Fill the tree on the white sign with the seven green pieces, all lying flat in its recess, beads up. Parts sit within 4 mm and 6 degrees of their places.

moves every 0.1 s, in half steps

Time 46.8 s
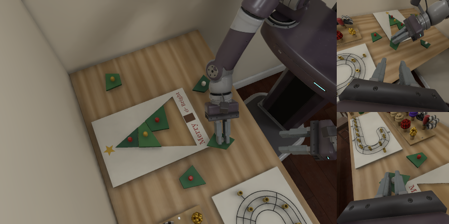C565 R542703316510567426401499486014e564607388 L579681309427566517522500598037e631576311

R364494520500574500500e491502508
R361500523499574502500e485510500
R364508524499568502500e483526495 Le499500502
R380516523500558500500e483540495 Le496500499
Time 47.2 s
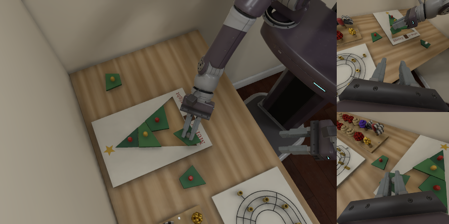C565 R511703321469567432409500541014e561609388 L579681309427566517522500598037e631576312

R409528517503542499500
R441534513503528499500
R470528507
R491518503500506500500
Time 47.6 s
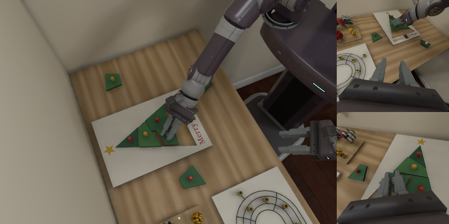C565 R497709323456568441420500560014e557617387 L579681309427566517522500598037e631576311

R499508502
hold
hold
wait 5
R501500503
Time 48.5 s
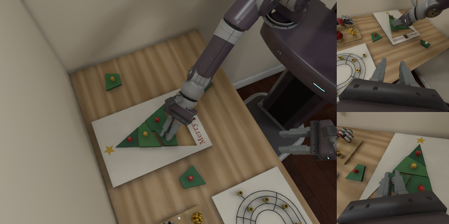C565 R496710323456568442421500561014e557619387 L579681309427566517522500598037e631576311

R501506503
R499510504503500499500
R499508504
R501508503
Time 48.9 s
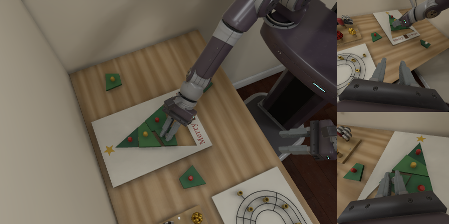C565 R496712323456569442421500561014e556620386 L579681309427566517522500598037e631576311

R502508501
R502506501
R497504501
R493500502
